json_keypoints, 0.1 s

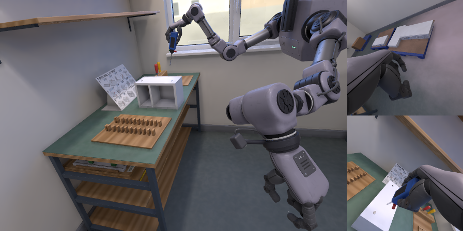R 692 -224 1263, 27 -5 -96, 95 -13 27, 36, tips 15 22 124, 23 73 126, 5 73 125, -13 73 122, -33 69 109. L 385 795 1037, 8 -11 -99, 55 -82 14, 14, tips 15 -26 108, 23 -66 109, 5 -44 74, -11 -40 66, -27 -37 59. Base. Camera 546 1068 1417, 14 -87 -47, -99 -10 -11
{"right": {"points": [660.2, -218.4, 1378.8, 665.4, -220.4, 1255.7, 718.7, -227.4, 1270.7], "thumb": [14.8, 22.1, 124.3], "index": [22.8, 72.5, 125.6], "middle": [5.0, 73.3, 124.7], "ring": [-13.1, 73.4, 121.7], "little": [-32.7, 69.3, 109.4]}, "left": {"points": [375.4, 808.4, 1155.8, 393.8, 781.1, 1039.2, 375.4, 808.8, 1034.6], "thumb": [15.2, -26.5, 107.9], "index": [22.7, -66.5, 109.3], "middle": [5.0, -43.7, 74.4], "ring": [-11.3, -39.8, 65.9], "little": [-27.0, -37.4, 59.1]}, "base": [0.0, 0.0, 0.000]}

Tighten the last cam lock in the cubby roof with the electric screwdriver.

{"right": {"points": [698.3, -218.4, 1352.3, 693.2, -216.8, 1230.7, 733.4, -223.0, 1235.8], "thumb": [18.1, 61.1, 109.3], "index": [21.8, 50.4, 119.3], "middle": [5.0, 64.1, 122.2], "ring": [-13.1, 67.0, 120.5], "little": [-33.1, 70.0, 109.4]}, "left": {"points": [375.8, 808.5, 1155.9, 394.1, 781.1, 1039.4, 375.8, 808.7, 1034.8], "thumb": [15.6, -26.2, 107.9], "index": [22.7, -66.3, 109.3], "middle": [5.0, -43.7, 74.5], "ring": [-11.5, -40.2, 65.2], "little": [-27.4, -37.7, 58.4]}, "base": [0.0, 0.1, 0.000]}
